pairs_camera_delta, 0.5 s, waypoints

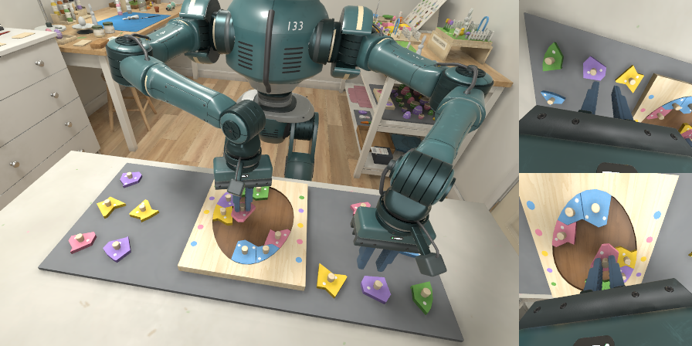R -38 70 601, -5 75 65, -99 6 -14, 12. L 206 164 502, -5 76 65, -99 -12 6, 24. Base. Camera 529, 4 -76 -65

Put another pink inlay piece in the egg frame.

R: position x=+37 y=+41 z=-12 rotation rx=+0.0 ry=-10.3 rz=-8.9 grip=-12 | L: position x=+109 y=+40 z=+2 rotation rx=+0.5 ry=-8.1 rz=-7.3
